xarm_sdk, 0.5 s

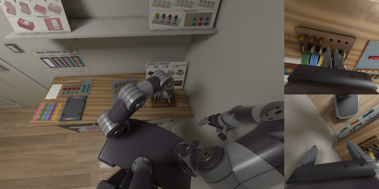R 276 -320 307, 0 0 -100, 0 100 0, 94. L 475 -13 109, 15 8 -98, -42 91 1, 10. Base. Head 21 59. Camera 5 22 917, 48 19 -86, 36 -93 0
right.set_servo_cartesian([276.3, -320.2, 307.2, 180.0, -0.1, -180.0])
right.set_gripper_position(850)
left.set_servo_cartesian([475.2, -12.6, 109.3, 179.3, 10.0, -155.4])
left.set_gripper_position(94)
base.move(0.0, 0.0, 0.0)
head.move(21.1, 59.1)

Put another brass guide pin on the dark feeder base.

right.set_servo_cartesian([276.6, -319.5, 307.3, 180.0, -0.1, -180.0])
left.set_servo_cartesian([474.8, -17.9, 71.8, 179.7, 10.2, -155.7])
left.set_gripper_position(3)
base.move(0.0, 0.1, 0.0)
